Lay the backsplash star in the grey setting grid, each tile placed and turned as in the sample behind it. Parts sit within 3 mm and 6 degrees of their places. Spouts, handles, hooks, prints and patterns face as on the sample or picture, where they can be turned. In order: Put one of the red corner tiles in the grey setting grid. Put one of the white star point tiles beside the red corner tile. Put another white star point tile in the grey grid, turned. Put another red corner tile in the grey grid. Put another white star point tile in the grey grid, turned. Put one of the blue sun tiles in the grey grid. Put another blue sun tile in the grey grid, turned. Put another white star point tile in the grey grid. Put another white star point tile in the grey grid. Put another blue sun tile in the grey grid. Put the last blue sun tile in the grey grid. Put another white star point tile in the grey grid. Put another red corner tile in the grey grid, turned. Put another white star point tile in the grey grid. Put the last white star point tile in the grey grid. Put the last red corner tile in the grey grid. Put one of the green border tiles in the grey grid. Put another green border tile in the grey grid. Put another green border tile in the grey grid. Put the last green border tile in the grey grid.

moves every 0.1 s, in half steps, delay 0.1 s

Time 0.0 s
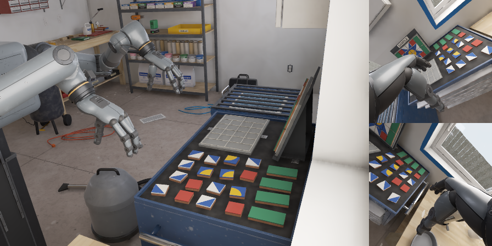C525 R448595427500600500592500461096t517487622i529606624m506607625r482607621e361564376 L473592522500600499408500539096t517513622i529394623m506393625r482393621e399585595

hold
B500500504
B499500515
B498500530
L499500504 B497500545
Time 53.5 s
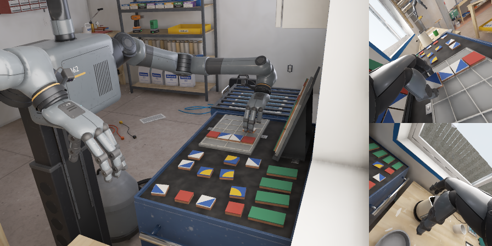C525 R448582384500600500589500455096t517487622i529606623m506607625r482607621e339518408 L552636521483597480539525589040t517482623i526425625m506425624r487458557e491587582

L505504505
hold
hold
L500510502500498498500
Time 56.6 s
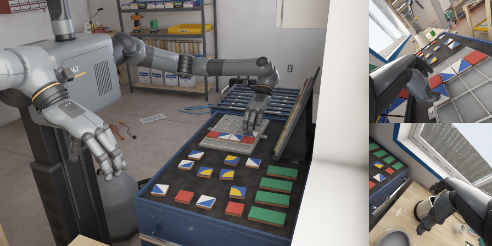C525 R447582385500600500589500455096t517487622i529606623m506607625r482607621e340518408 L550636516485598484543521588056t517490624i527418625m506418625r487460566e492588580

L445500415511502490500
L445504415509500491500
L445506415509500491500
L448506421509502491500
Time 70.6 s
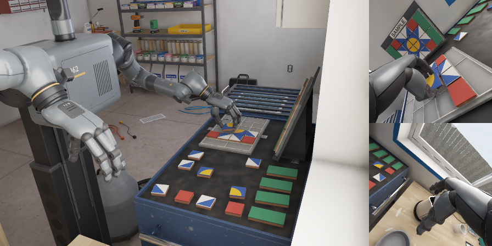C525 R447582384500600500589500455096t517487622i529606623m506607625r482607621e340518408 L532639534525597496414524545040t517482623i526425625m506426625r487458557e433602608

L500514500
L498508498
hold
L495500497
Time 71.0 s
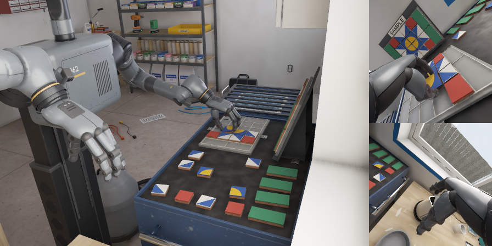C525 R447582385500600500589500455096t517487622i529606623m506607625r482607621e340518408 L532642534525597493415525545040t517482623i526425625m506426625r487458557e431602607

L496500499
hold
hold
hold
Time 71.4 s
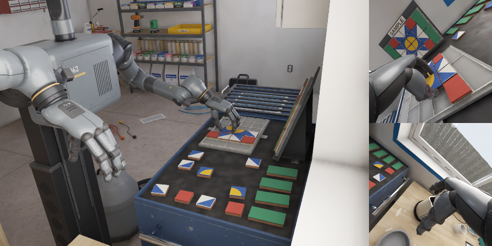C525 R447582385500600500589500455096t517487622i529606623m506607625r482607621e340518408 L531642534525597493415525545040t517482623i526425625m506426625r487458557e431602607

Lt500496500i500502500m500502500
Lt501500500i500501500m500501500
Lt500501500i500499500m500499500
Lt500502500i500498500m500498500
Lt500503500i500498500m500498500
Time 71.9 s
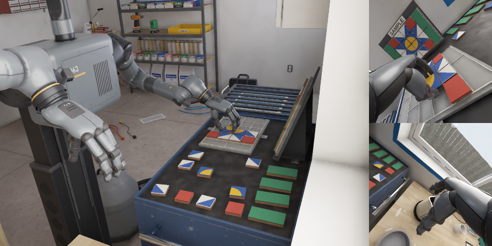C525 R447582385500600500589500455096t517487622i529606623m506607625r482607621e340518408 L531642534525597493415525545042t517483623i526424625m506424625r487458557e431602607

Lt500504500i500497500m500497500
L500502500t500507500i500495500m500495500r500501503
Lt500507500r500502506
Lt500508500r500502506
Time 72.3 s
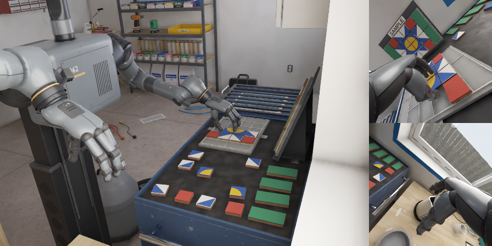C525 R447582384500600500589500455096t517487622i529606623m506607625r482607621e340518408 L531642534525597493415525545049t516485623i527420625m506420625r487458559e431602607

Lt501507500r500501506
Lt501507501r500500504
hold
L498500502
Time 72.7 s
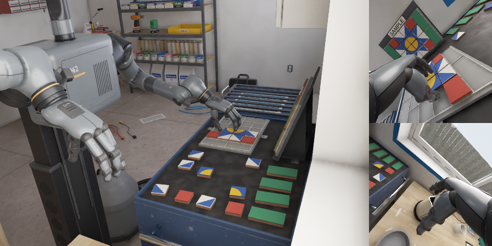C525 R447582384500600500589500455096t517487622i529606623m506607625r482607621e340518408 L531641534525597493415525546054t517488624i527418625m506418625r487460566e431602607

L498494502r500500501
L493484493
L482472476500498502500t500499500
L467474456501498506500t500496500
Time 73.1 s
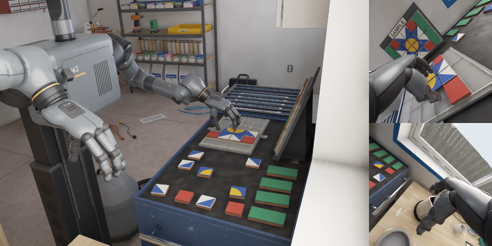C525 R447582385500600500589500455096t517487622i529606623m506607625r482607621e340518408 L530639533525597494414525545058t517493624i527418625m506418625r487460567e431602608

L452484436501496508500e518520483
L443494426503496508500
L440500424503496510500
L442502424501496510500
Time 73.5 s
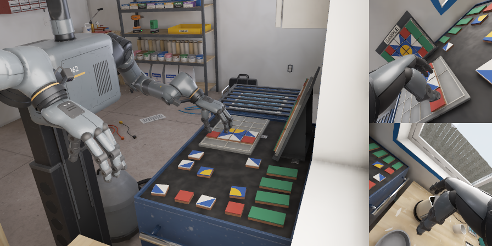C525 R447582384500600500589500455096t517487622i529606623m506607625r482607621e340518408 L519636519519598496412519543055t517489624i527418625m506418625r487460567e434606604

L443502426501496510500
L441502426502496512500
L441502426502496512500
L442502424501496510500
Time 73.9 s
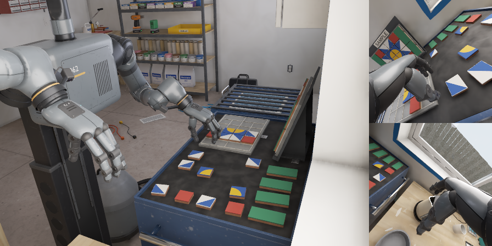C525 R447582385500600500589500455096t517487622i529606623m506607625r482607621e340518408 L506637502512599498409511540054t517489624i527418625m506418625r487460567e440616593

L442504424499496510500
L445506431499496510500e518532433
L453510440501496510500e514524441
L465512457501498508500e505516455
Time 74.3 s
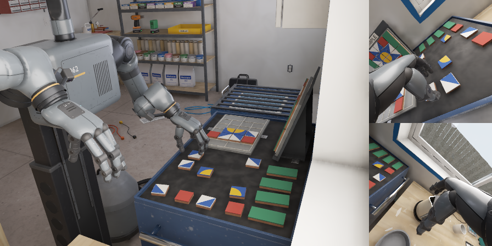C525 R447582384500600500589500455096t517487622i529606623m506607625r482607621e340518408 L493638486505600499407505537054t517489624i527418625m506418625r487460567e445625578

L480514473
L490512487
L495506497500500502500
hold
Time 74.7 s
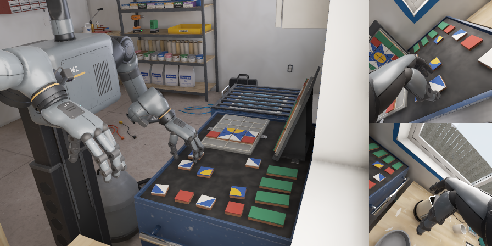C525 R447582384500600500589500455096t517487622i529606623m506607625r482607621e340518408 L489640481502600500407502537054t517489624i527418625m506418625r487460567e445627571

hold
hold
L500512500
L500524500498498500500
L500524502
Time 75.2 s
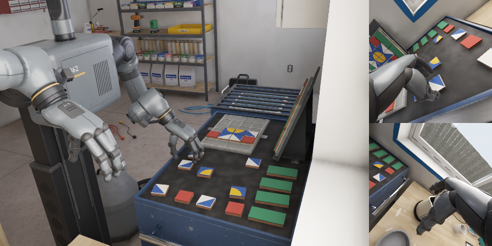C525 R447582384500600500589500455096t517487622i529606623m506607625r482607621e340518408 L489641481501600500407501537054t517489624i527418625m506418625r487460567e445627571

L500520502500500500500
hold
hold
L500500500
